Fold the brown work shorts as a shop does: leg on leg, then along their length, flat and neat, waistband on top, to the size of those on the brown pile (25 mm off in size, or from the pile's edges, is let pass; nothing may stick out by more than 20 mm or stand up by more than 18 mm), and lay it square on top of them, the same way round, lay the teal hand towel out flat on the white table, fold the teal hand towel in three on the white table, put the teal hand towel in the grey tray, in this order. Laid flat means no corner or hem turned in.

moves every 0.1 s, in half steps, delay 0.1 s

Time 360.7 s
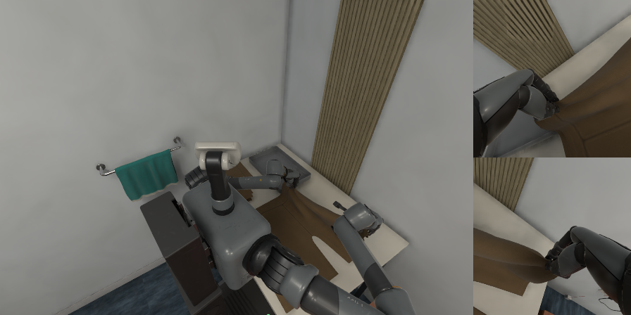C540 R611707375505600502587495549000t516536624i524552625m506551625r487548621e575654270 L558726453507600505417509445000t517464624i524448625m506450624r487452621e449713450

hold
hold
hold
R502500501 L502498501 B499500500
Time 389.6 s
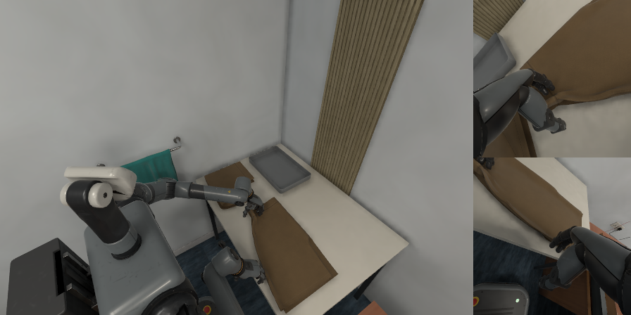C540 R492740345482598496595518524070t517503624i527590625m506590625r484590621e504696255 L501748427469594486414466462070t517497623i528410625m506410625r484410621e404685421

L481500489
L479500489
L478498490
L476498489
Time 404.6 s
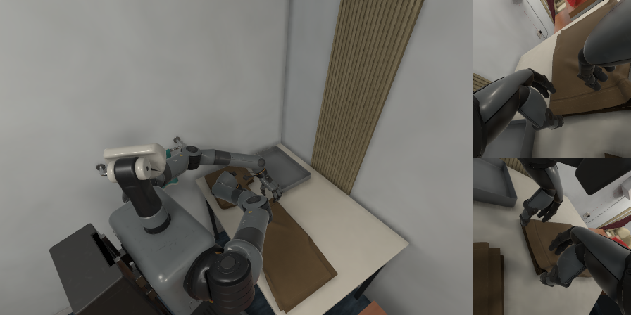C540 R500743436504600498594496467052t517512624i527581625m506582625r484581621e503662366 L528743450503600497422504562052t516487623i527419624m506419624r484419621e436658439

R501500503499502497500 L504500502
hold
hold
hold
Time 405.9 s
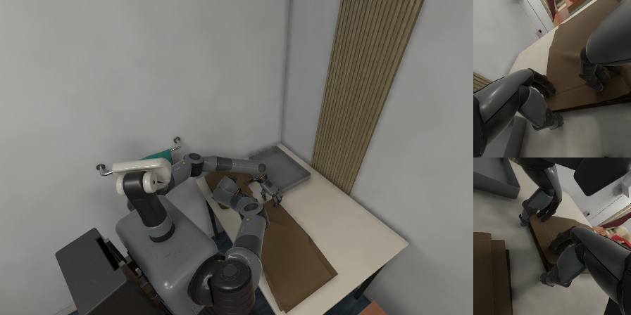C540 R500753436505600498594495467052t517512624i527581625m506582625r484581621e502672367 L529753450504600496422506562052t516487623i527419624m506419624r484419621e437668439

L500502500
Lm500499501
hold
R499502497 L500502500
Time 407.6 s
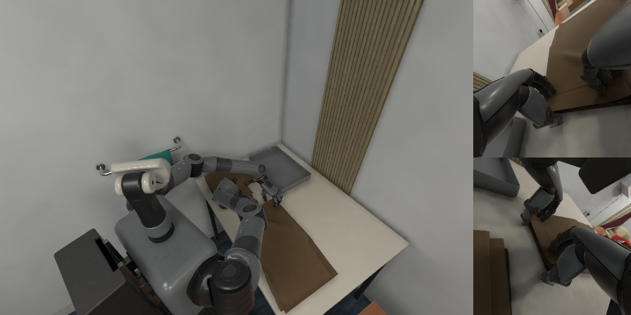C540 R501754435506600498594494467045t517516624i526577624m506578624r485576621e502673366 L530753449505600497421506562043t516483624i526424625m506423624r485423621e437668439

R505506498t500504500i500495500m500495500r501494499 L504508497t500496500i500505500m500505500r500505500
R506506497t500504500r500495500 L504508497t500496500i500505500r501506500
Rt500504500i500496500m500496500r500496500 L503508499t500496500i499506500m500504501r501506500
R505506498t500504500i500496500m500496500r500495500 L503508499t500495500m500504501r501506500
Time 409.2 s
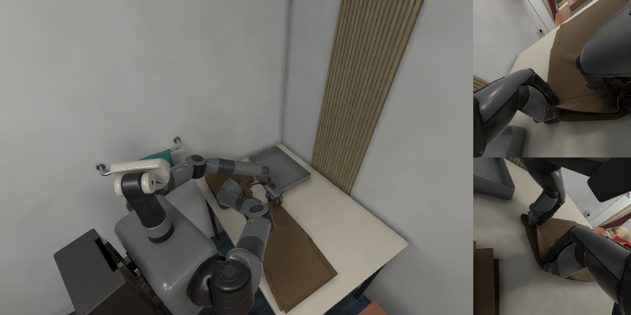C540 R506754434506600498594494467006t517534624i524556625m506557625r487552621e507672365 L534753446504600497421505562009t516471624i524445625m506445624r487451622e440669437

Rt500506500m500495500 L504510497m500504500r500502499
R501510498t500501500i500495500m500495500 Lm500505500
R501510498i499494499m500494499 L502510501
Ri499494499m500500499 Lt501493499i500502500m500500499
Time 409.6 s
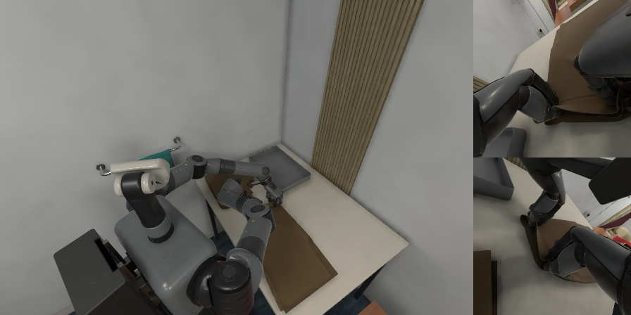C540 R507754434506600498594494467004t517533625i524552625m506554625r487548621e508672365 L534753445504600497421505562008t516471624i524446625m506449625r487452621e441669436

Rt501517495i500494497m500497498 Lt502478493i499510496m500504497
Rt503531489i499487494m500493497 Lt504465486i499517492m500507496
Rt505541480i498480489m500489495 Lt505461482i498520490m500510496
Rt506540479 Lt505466483
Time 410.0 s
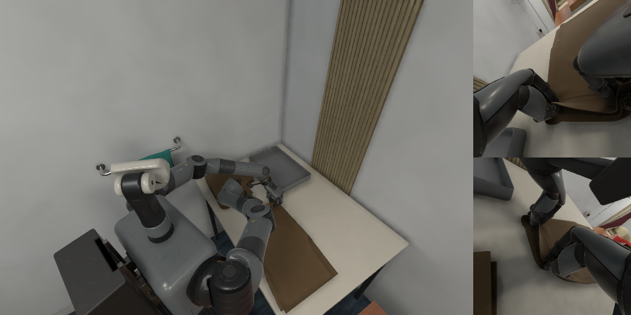C540 R507754434506600499594494466000t516537624i524553625m506554625r487548621e508672365 L534753446504600497421505562000t517464623i524448624m506449624r487452621e441669436

Ri498478489 Lt505466483m500510495
Lt505465483i498520490m500511495
Rt506539480m500488494
Li498521490
R499506497i498477489 L502508501t505465482
R499498497 L500500500m500512494
R502490496 L501490498t505464482i498521490
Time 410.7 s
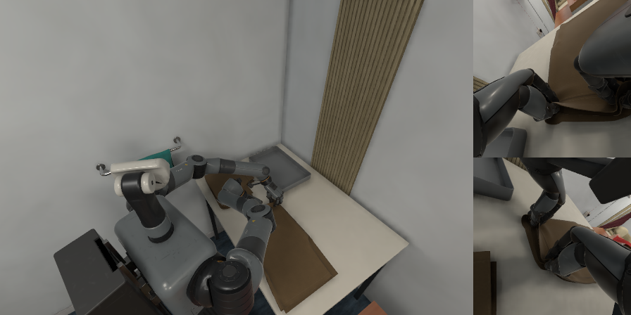C540 R507753433505600498594494467000t516538624i524554625m506554625r487548621e509672365 L534753445504600497421505562000t517464623i524449624m506450624r487452621e440668437

R502480496i498476488 L504482497
R503470495 L503472495i498522489
R504466493e523474499 L502468492t505463481m500512494
R507466492 L502466492e494472511
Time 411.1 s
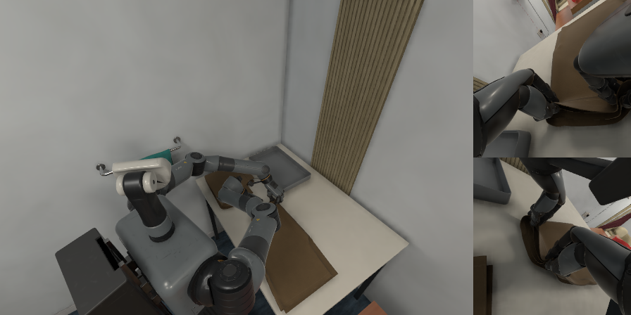C540 R507748432505600498594495467000t516538624i524553625m506554625r487548621e513668364 L535747444504600497421505562000t517464623i524449625m506450625r487452621e439665439

R507464492501498498500 L505466491i498522489
R506464489499498497500 L506464489503500499500t505462481
R507464488499498497500 L506464489
R508464486499498497500 L507464488i498522489
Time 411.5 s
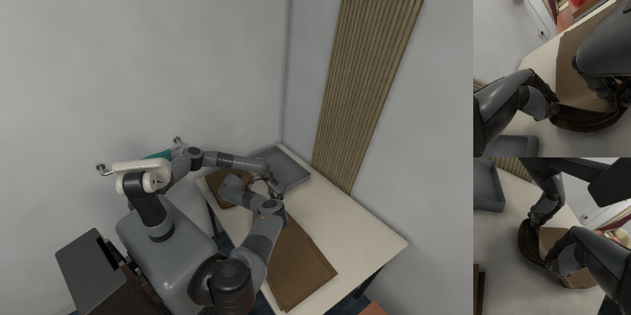C540 R509740430507600499594493468000t516538624i524553625m506554625r487548621e519663363 L536740442504600499421504562000t517464624i524449625m506451625r487452621e437659441

R508464486499498497500 L507464488500498500500
R508466486499498497500 L506468485502498501500i498523489
R509468484499498497500 L508468486e501468503
R507470483499498497500 L507470488m500512493e499472502
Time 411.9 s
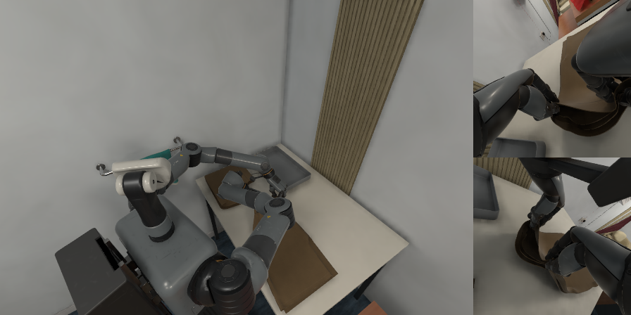C540 R511732427509600499595491470000t515538624i524553625m506554625r487548621e524659361 L537732440504600500421503561000t517465624i524450625m506451625r487452621e437653442

R507474483 L507472488501500498500t506461480m500513493
R508478486498498499500e515478494 L507478488
R507482488e511474497 L505482491
R505486491501498498500e507482499 L504488493502500501500
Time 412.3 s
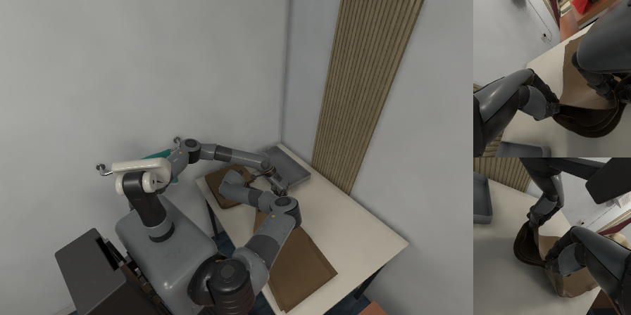C540 R512727424510599499595490471000t515538624i524553625m506554625r487548621e528655359 L539727437505600500421504561000t517465624i524450625m506451625r487452621e437650443

Re505492498
hold
hold
hold
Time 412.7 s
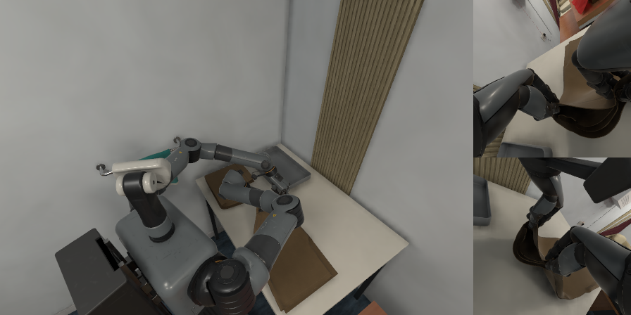C540 R513726424511599499595490472000t515538624i524553625m506554625r487548621e529654359 L539727437504600501421503561000t517465624i524450625m506451625r487452621e437649443

hold
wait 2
R495506504499500502500 L498506504
R493514508 L494514506
R493522512499502502500 L493520510497500501500
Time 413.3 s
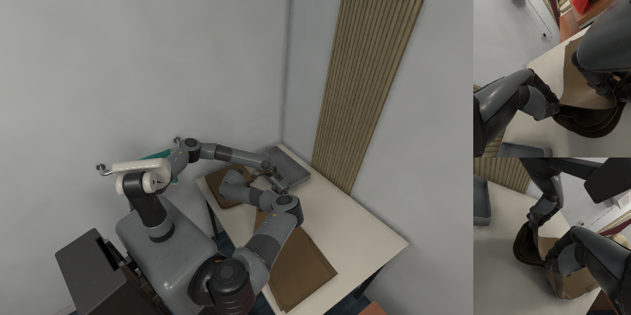C540 R512727424510600499595490472000t515538624i524553625m506554625r487548621e528655359 L539728437504600501421503561000t517465624i524450625m506451625r487452621e437650443

R493526512501502503500 L493524512
R491528513500502504500 L493528512
R492530514500502504500 L493530512499502502500
R491534516500502504500 L493532512
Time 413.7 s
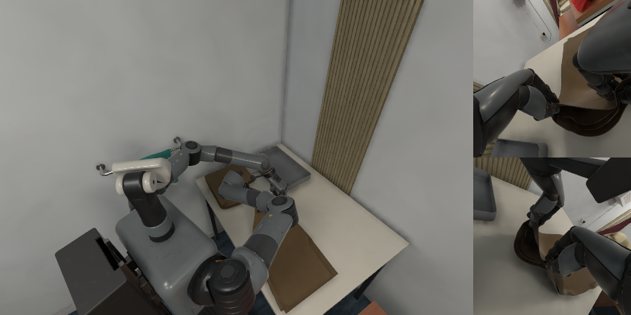C540 R510733427507600498595492470000t515538624i524553625m506554625r487548621e524659361 L537733440504600500421503561000t517465624i524450625m506451625r487452621e437655442

R491536516501502503500 L492534514499500502500
R491536513503502504500 L491536513499500502500
R491536513502502505500 L493536512
R492534511502502505500 L494534511501500503500e512516491
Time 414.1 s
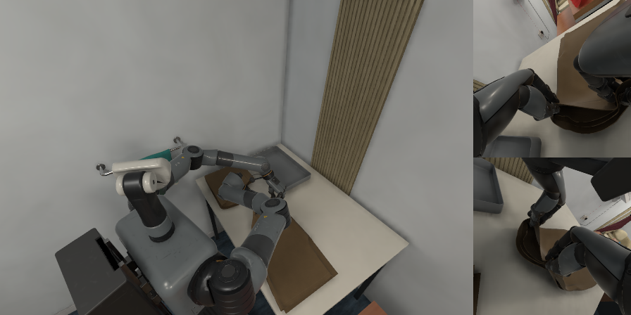C540 R508741430505600499595495468000t515538624i524553625m506554625r487548621e518664363 L536741443503600498421503561000t517465624i524450625m506451625r487452621e438661440

R494534511503502504500 L495532509503502504500e513512489
R494532511503500504500 L495530509e512514491
R493528508503500504500 L496530507502500501500
R494524506501502503500 L496524507
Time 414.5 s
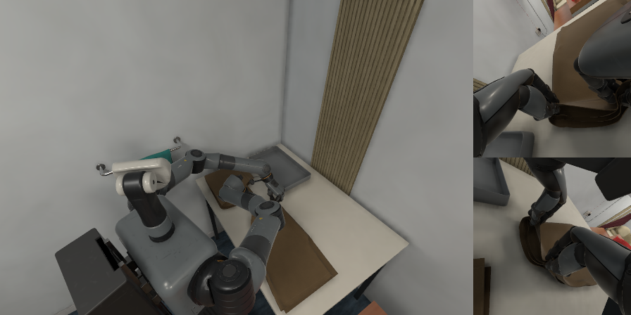C540 R507749433501600499595499467000t515538624i524553625m506554625r487548621e514668364 L534748445501600499422501562000t517465624i524450625m506451625r487452621e441664438

R497520505501502503500 L497518505502500501500
R498512504 L499510502
L500504500
hold
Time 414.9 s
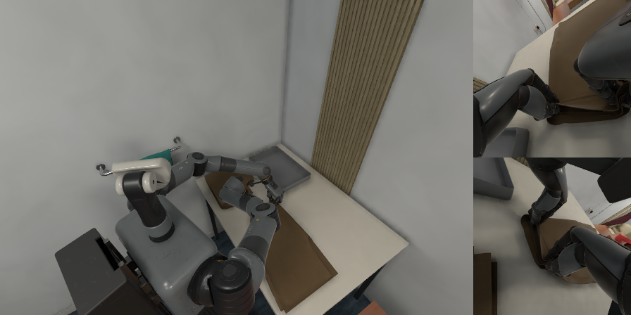C540 R506752434500600500594500466000t515538624i524553625m506554625r487548621e512670364 L534751446500600500422500562000t517465624i524450625m506451625r487452621e441665437

hold
R497500501i498477489m500488494 L496500503t505461481
R495500502t504524489i499489494m500497497r499508501 L495500504t503474489i499509496m500501497r499491502
R493500501t502495499i501511500m500512500r498525502e495494504 L495500504t501501498i501487501m500485500r498479502
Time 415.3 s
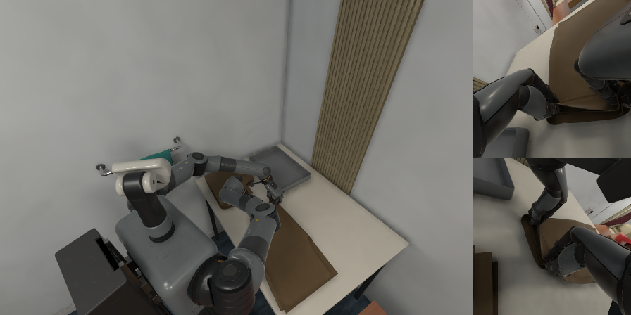C540 R506752434500600500594500466000t515538624i524553625m506555625r487549622e511670364 L534751446500600500422500562000t517464624i524450625m506450625r487451621e441665438

R495500502t502476500i503527500m500525500r497531500 L495500504t500522500i503472500m500469500r497472500
R494500503t502470500i503527499m500522500r498521499 L495500504t500529500i503471499m500472500
R495500502i502519499m500516499 L496500503t500523501i502478499r499490499
R495498502t500491500i501507500r499506499 L496500503t500509500i501491500r499492499
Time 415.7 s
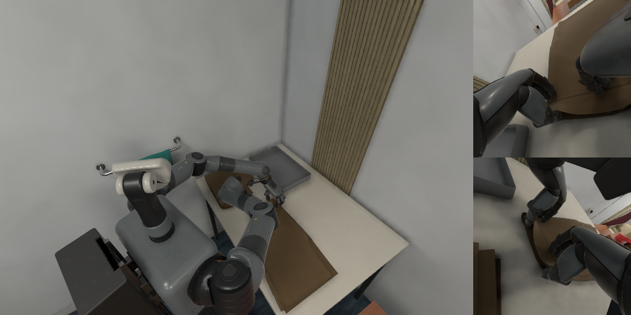C540 R505752434500600500594500466051t517513623i527581625m506579625r485578622e510669365 L533751447500600500422500562051t517487624i527420625m506420625r485424621e440665438

R495498502i500501500m500503500 L494500503i500498500m500498500
R494500503 L494498503
R492500502 L495498504
R493500501 L495500504
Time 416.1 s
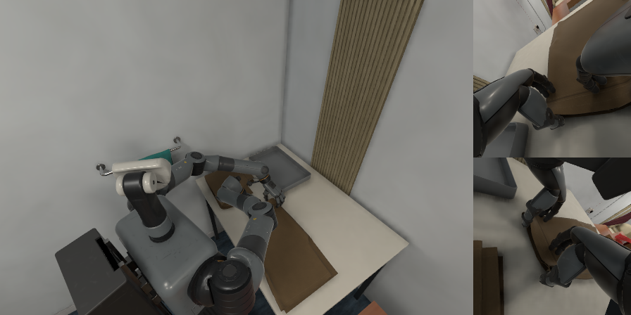C540 R503752435500600500594500466054t517511624i527582625m506582624r484582621e509670365 L531751448500600500422500562055t517489624i527418625m506418624r484418621e439665439

R495500502 L495500504
R495500502 L495500504
R495500502 L495500504
R495500502 L495500504
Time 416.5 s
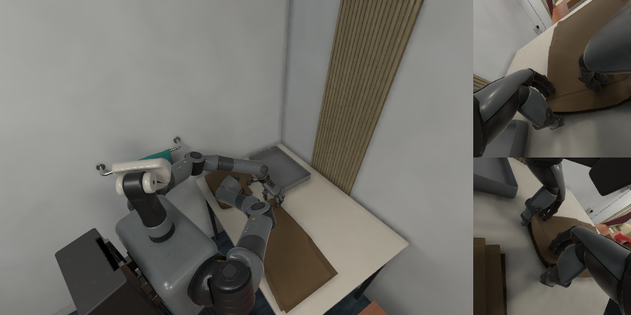C540 R502752435500600500594500466054t517511624i527582625m506582624r484582621e508670366 L530751449500600500422500562055t517489624i527418625m506418624r484418621e438665439

R495500502 L495500504
R495500502 L494500503
R494498503 L495500502
R494498503 L495500502
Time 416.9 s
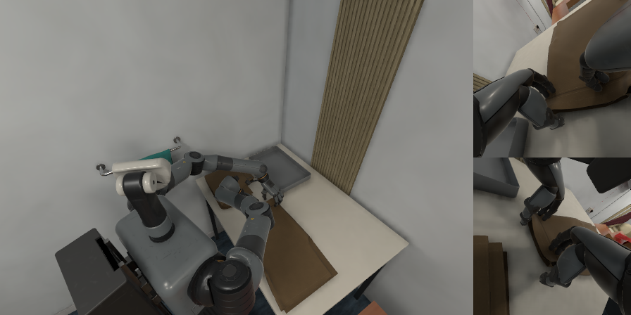C540 R501752436500600500594500466054t517511624i527582625m506582624r484582621e506670366 L529751450500600500422500562055t517489624i527418625m506418624r484418621e437665439

R495500502 L495500504
R496500500
hold
hold
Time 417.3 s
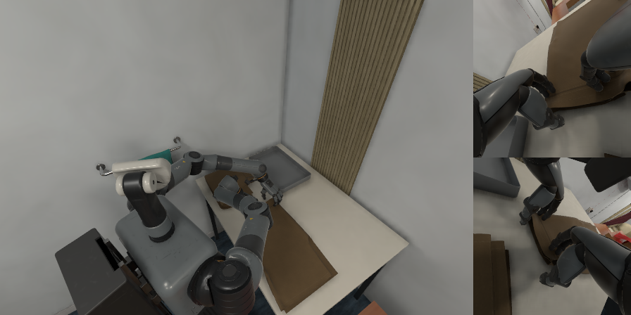C540 R500752436500600500594500466054t517511624i527582625m506582624r484582621e506670366 L529751450500600500422500562055t517489624i527418625m506418624r484418621e437665440

hold
L498498499
R500498500e506500501 Le498496504
Re513504500 L500498500e499502506
Re516510500 Le493508508
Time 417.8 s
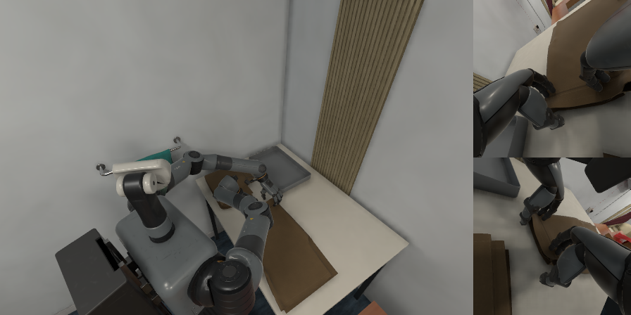C540 R500752436500600500594500467054t517511624i527582625m506582624r484582621e507671366 L529751450500600500422500562055t517489624i527418625m506418624r484418621e436665440

Re516514500 Le491512509
R500500500e516516500 Le491514509
Re516516500 Le491514509
R500500500e513516500 L500500500e492514507
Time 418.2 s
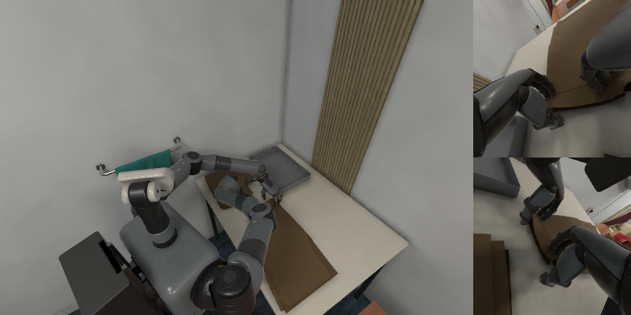C540 R500752436500600500594500466054t517511624i527582625m506582624r484582621e510674367 L529751450500600500422500562055t517489624i527418625m506418624r484418621e434668442

Re510514499 Le495512504
Re507510499 L500500500e496508503
R500502500 Le499506502
hold
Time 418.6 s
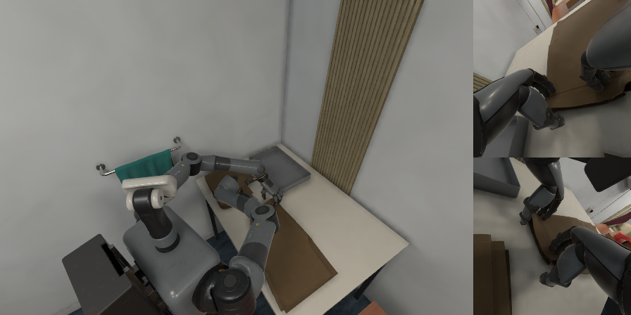C540 R500752436500600500594500466054t517511624i527582625m506582624r484582621e512676367 L529751450500600500422500562055t517489624i527418625m506418624r484418621e433670443

hold
hold
hold
R502500496499502497500 L501500498498502499500
R506500494500504496500 L503500499496506498500
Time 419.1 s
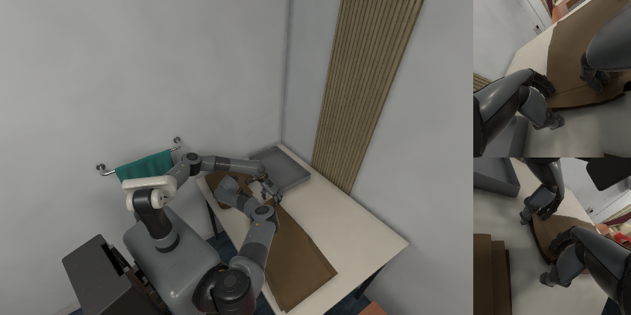C540 R500752436500600500594500466054t517511624i527582625m506582624r484582621e511676367 L529751450500600500422500562055t517489624i527418625m506418624r484418621e433670443

R507500490498508495500 L504500500496510495500
R507500490497510494500 L505500498496512495500
R506500494498510492500 L504500497494514494500
R505500496498508492500 L500502500494514494500
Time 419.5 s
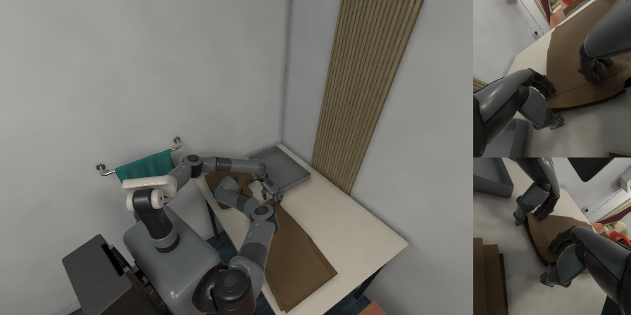C540 R501752434504600498592495461054t517511624i527582625m506582624r484582621e510677367 L530751450503600497427505568055t517489624i527418625m506418624r484418621e436674442

R502504496498506495500 L500506500496508495500
R501510498 L501508498499504497500
R501512498498502499500 L500512500
R500512500 L500514500
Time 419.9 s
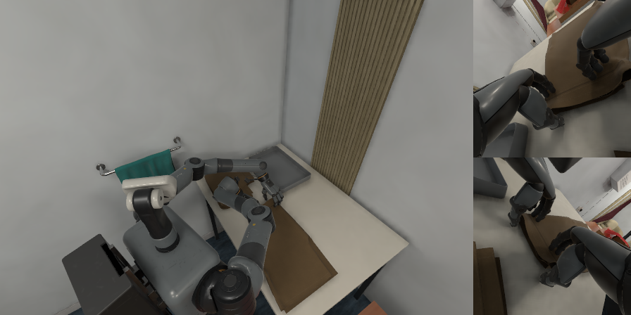C540 R502754434508600497590492457054t517511624i527582625m506582624r484582621e507679367 L530753450506600494431508572055t517489624i527418625m506418624r484418621e437676440

R500508500
R500508500 Lt500499500
Rt499500500
hold
Rt500503500i500497500m500497500r500497500 Lt500497500i500503500m500503500r500503500
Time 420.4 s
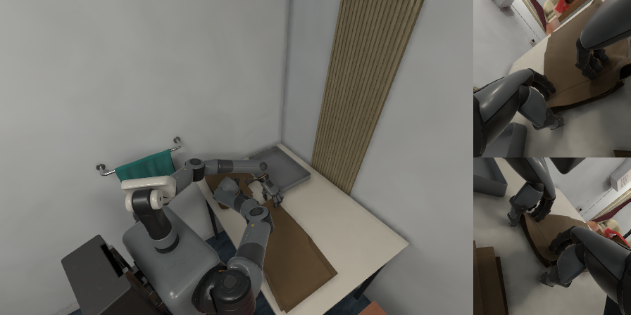C540 R502754434508600497590492457053t517512624i527582625m506582624r484582621e507679367 L530753450506600494431508572055t517489624i527418625m506418624r484418621e437676440

R504506497t500505500i500495500m500495500r500495500 L503508499498500499500t500495500i500505500m500505500r500505500
R506506497499500497500m500495500 L504508497
R508506498497500496500i500495500m500495500r500495500 L505508496496500498500i500505500m500505500r500505500
R509506496t500505500i500495500m500495500r500495500 L506508494t500495500i500505500m500505500r500505500
R509506496497500496500i500495500m500495500r500495500 L506508494496500498500t500495500i500505500m500505500r500505500
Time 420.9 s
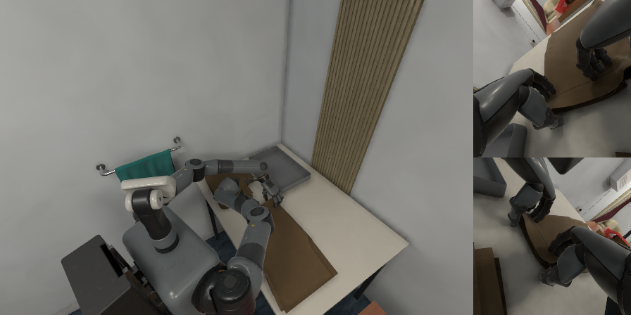C540 R503754434509600496590491457046t517514624i526576625m506576625r485576621e508679367 L530753449507600493431509572048t516488624i526424625m506423624r485424621e438677440

R509506496497500496500t500505500i500495500m500495500r500495500 L508508493496500498500i500505500m500505500r500505500
R509506496496500495500t500505500i500495500m500495500r500495500 L507508492495500497500t500494500i500505500m500505500r500505500
R509508496496500495500t500505500i500495500m500495500r500495500 L506508494496500495500i500505500m500505500r500504500
R509508496497500494500t500506500i500495500m500495500r500495500 L506508494496500495500t501494500i500505500m500505500r500504500
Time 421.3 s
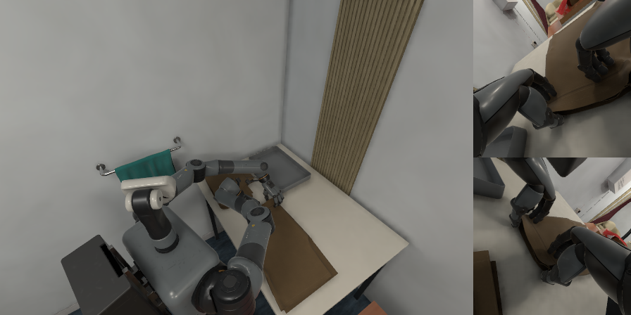C540 R504754433511599495590488457037t516517624i526570625m506570625r485570621e508679367 L532753448508599491431512572040t516486624i526430625m506430624r485430621e438678439

R509508496497500494500i500495500m500495500r500495500 L506510494495500497500t501494500i499505500m500505500r500504500
R509508496497500494500t501506500i500495500m500495500r500495500 L507510492493500496500t501493500i499505500m500505500r500504500
R509508496495500493500t501506500i500495500m500495500r500495500 L506510494492500493500t500493500i499506500m500505500r500504500
R509508496494500490500t501507500i500495500m500495500r500495500 L506510494492500493500t500493500i499506500m500505500r500504500
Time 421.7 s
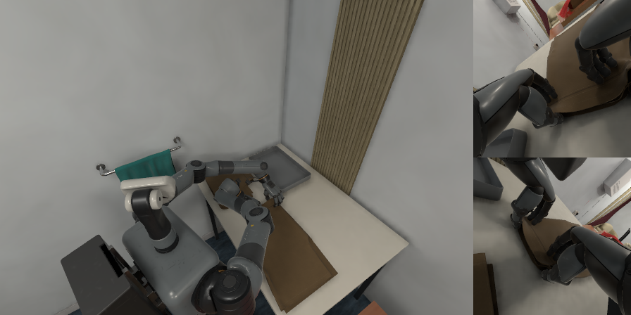C540 R506754432515599494589484458028t516520624i525564625m506563625r486564621e507679367 L533753447511599489432516571030t517482624i525436625m506436625r486435621e438679439

R509508496494500490500t500507500i500495500m500495500r500495500 L506512494490500493500t500493500i499506500m500505500r500504500
R511510497t500507500i500495500m500495500r500494500 L507512492t500492500i499506500m500505500r500504500
R511510497497500496500t500507500i499495500m500495500r501494500 L507514492t500492500i499506500m500505500r500504500
R510512494t500507500i499494500m500494500r501494500 L507514490t501492500i499507500m500506500r500504500
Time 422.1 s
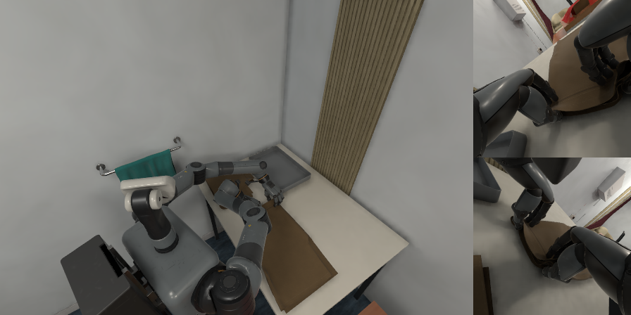C540 R507754432520598492588479458015t516527624i525558625m506557625r487557621e505680368 L534753446514598485433521571017t516476624i524443625m506441625r486440621e438681438

R510512494t500507500i499494500m500494500r501494500 L507514492t501492500i499507499m500506500r500505500
Rt500507499i499493499m500494499r501494500 Lt501492499i499507498m500506499r500505500
R505510498t500507500i499493499m500493499r500495499 Lt500491499m500506499r500505500
Rt502516495i499490496m500494497 Lt500491499m500506499r500505500
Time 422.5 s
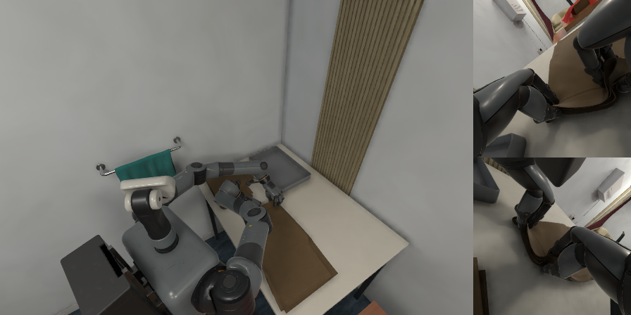C540 R508754431521598492588478458006t516531624i524553625m506553626r487550622e506680368 L534753445515598485433521571005t516471624i524450625m506447625r487446621e439681438

Rt504530488i499483492m500490494 L502512496498500499500t502484495i499507497m500504497r501506500
Rt506542480i498476489m500486492r500499500 Lt504470488i499516493m500509495
Rt505540481 Lt506460481i498522489m500512493
Lt506462482
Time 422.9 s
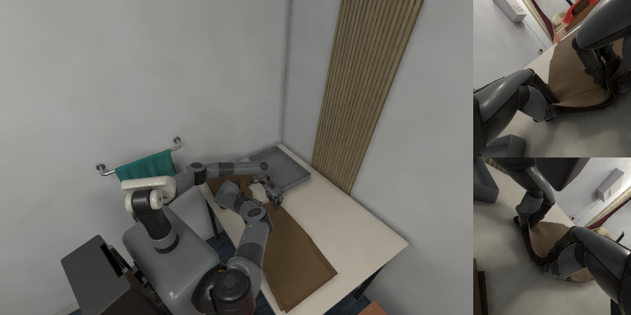C540 R508754431521597491588477458002t516533624i524551625m506552625r487548621e506680367 L535753445515598484433522571000t515466623i524452624m506449624r487452621e439681438

Rt506541480i498477488m500485492 L500510500
Lt507462481m500512494
hold
Ri498476488
R503506499 L500508500
R502498496499498502500 L500500500501500503500
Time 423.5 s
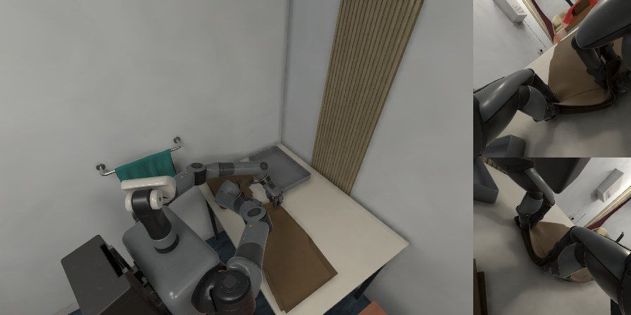C540 R508754431521597491588477458002t516533624i524551625m506552626r487548621e506680367 L535753445516598484433522571000t515466624i524452624m506449624r487453621e439681438

R502490496500498504500 L501490498503498504500
R505482496502498505500 L502480496504498505500m500512494e494476511
R503474495503496504500 L503472495504498505500i498522488e494470511
R504468493501494503500e530472496 L504468493504498505500e494472511
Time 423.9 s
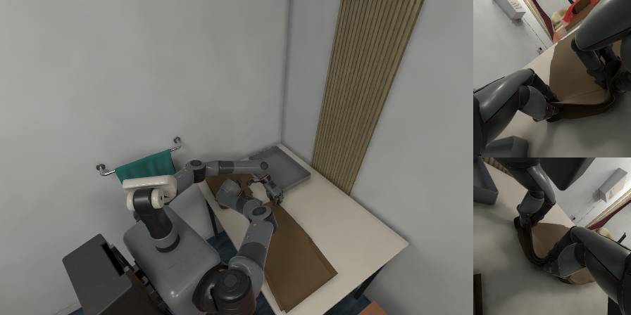C540 R509750430518598492589480460002t516533624i524551625m506552626r487548621e511677366 L535750444513598487431518570000t515465623i524452624m506451624r487453621e437677440

R504466493501492503500e530466496 L504468493504498505500t507462481e493474510
R505464491501492503500e527458496 L505466491504498502500e493472510
R505464491501492503500e524450497 L505464491504498502500
R506462489499492502500e520444497 L506462489505498503500m500511494
